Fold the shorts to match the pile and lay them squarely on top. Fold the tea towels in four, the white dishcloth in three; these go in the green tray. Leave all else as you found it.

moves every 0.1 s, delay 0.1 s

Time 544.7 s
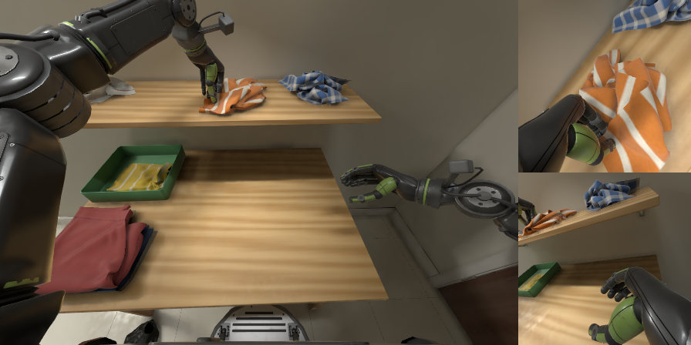C546 R562590328418557501501500600051t515513625i521580625m504580625r488581622l472583610e635552236 L467552390495599484473483405000t515467624i520452625m504453626r487453621l472451610e428519310 E500546

L498488494
L498487494501500499500
L498486494502500499500
L497486493503500499500
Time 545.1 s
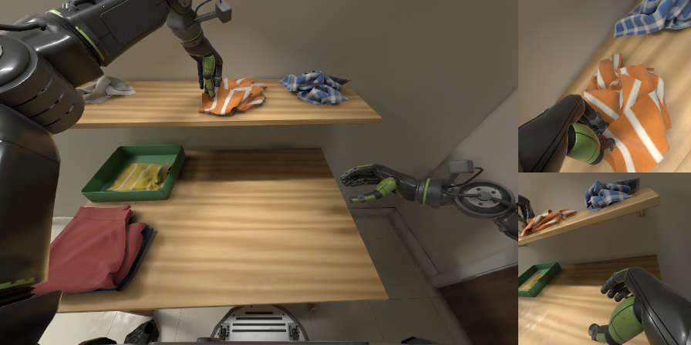C546 R562590328418557501501500600051t515513625i521580625m504580625r488581622l472583610e634552236 L467547389496599485473484405000t516466624i520451625m504453626r487453621l472451610e426517309 E500546

L497485491504500499500
L498485491504500499500
L498486491504500499500
L498487491504500499500e491492492
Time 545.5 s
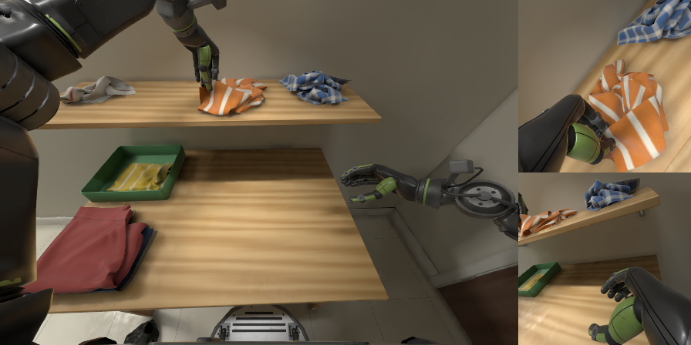C546 R562590328418557501501500600051t515513625i521580625m504580625r488581622l472583610e635552236 L467541386497599490472490404000t516466624i520451625m504453626r487453621l472451610e421514306 E500546

L498487491503500498500e491492492
L498487491503500498500
L498489492503500499500
L498490492503500499500
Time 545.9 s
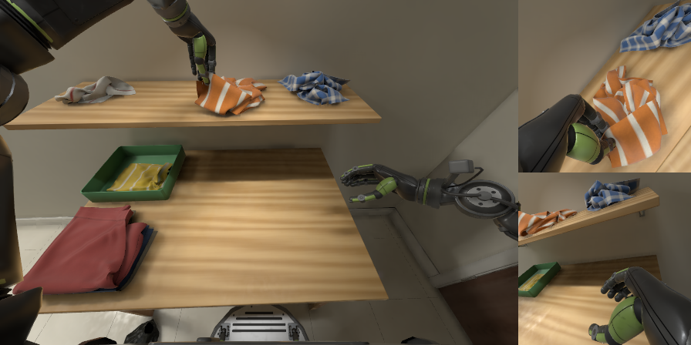C546 R563590328418557501501500600051t515513625i521580625m504580625r488581622l472583610e635552236 L466536383499600496472496404000t516466624i520451625m504453626r487453621l472451610e417511303 E500546

L499490492503500499500
L499491492502500499500
L499494495
hold
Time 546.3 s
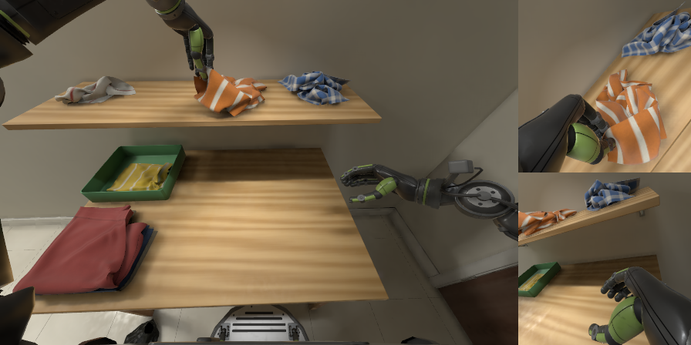C546 R563590328418557501501500600051t515513625i521580625m504580625r488581622l472583610e635552236 L466533380500600499472499404000t516466624i520451625m504453626r487453621l472451610e415510301 E500546

L499499499
hold
hold
L498499498501500500500
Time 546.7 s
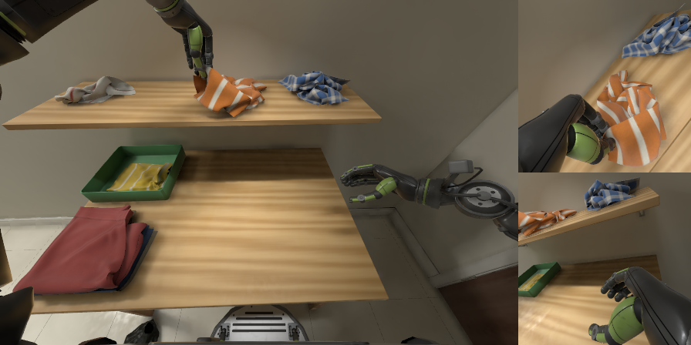C546 R563590328418557501501500600051t515513625i521580625m504580625r488581622l472583610e635552236 L466532380500600499472499404000t516466624i520451625m504453626r487453621l472451610e415510301 E500546

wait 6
L499499499
hold
hold
hold
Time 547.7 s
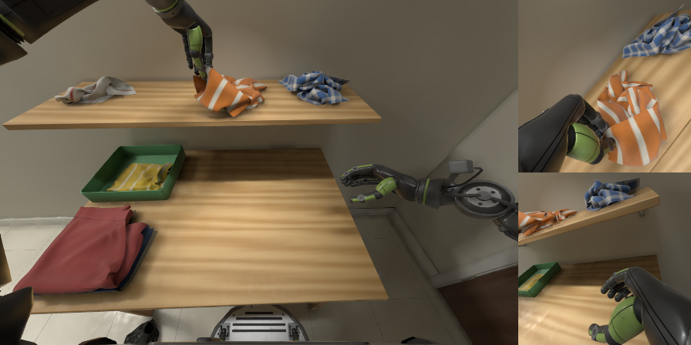C546 R563590328418557501501500600051t515513625i521580625m504580625r488581622l472583610e635552236 L466532380500600500472500404000t516466624i520451625m504453626r487453621l472451610e414510301 E500546

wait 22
L500489495502502499500
L502479492505504498500
L502475490506505497500
L502475489506505497500
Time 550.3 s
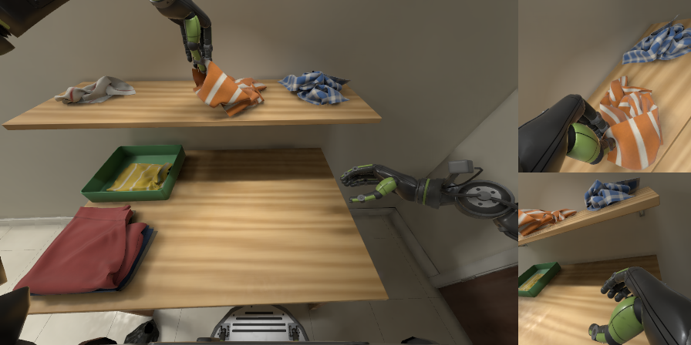C546 R563590328418557501501500600051t515513625i521580625m504580625r488581622l472583610e635552236 L468526378503600506468506406000t516466624i520451625m504453626r487453621l472451610e412509299 E500546

L502474489507506497500i500512495e494493491
L503473488507506497500
L503471487507506497500
L503471486508507497500t500481493i496512495
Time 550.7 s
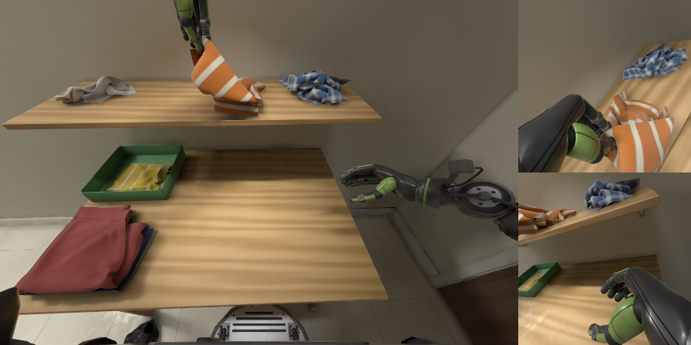C546 R563590328418557501501500600051t515513625i521580625m504580625r488581622l472583610e635552236 L469514373508598516460518410000t517464624i524451625m504454625r487453621l472451610e410506295 E500546

L503470485508508496500
L503470484508508495500
L503471483508509494500t501481493i498513494
L503472483507510494500e492499493
